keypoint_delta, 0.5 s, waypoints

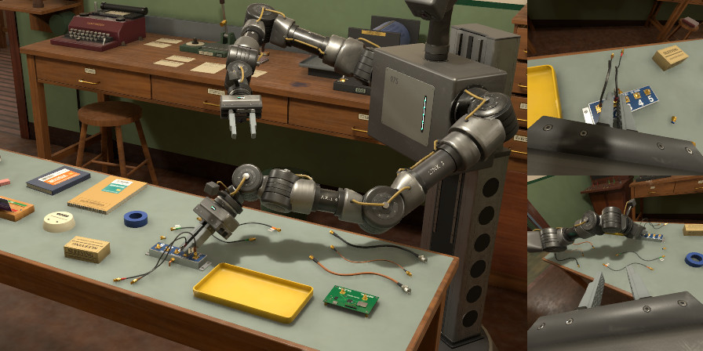R -41 656 1789, 10 47 -88, -99 0 -11, 40. L -160 812 1444, -67 61 -43, -54 0 84, 8. Camera 849, 1 40 92, 100 -2 0

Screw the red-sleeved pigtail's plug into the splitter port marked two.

R500500500500500500500500500 L489500512505500484532500467
